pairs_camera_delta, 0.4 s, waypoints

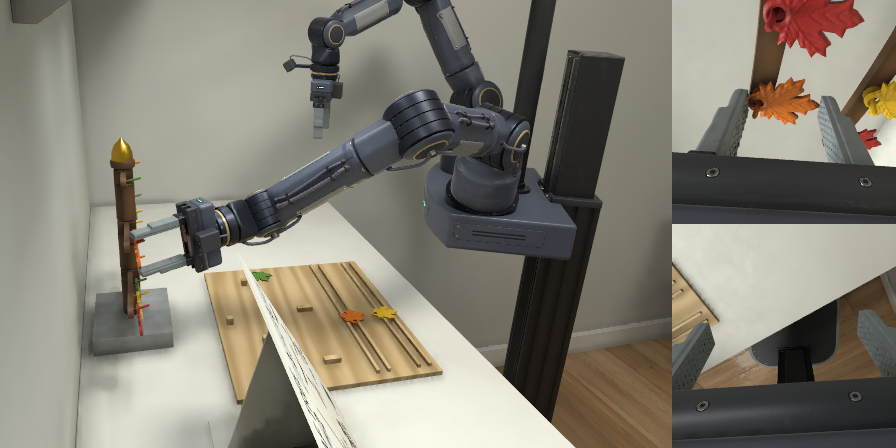R -35 -234 1462, -6 93 36, 12 -35 93, 110. L -302 45 938, -79 29 -54, 6 92 39, 53. Base. Camera 591, 6 -93 -36

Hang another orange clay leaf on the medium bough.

R: position x=+0 y=+0 z=+0 rotation rx=+0.0 ry=+0.0 rz=+0.1 | L: position x=+0 y=+0 z=+0 rotation rx=+0.7 ry=-0.5 rz=+0.0 grip=+10 | base forward=+1 left=+0 turn_left=+0.0
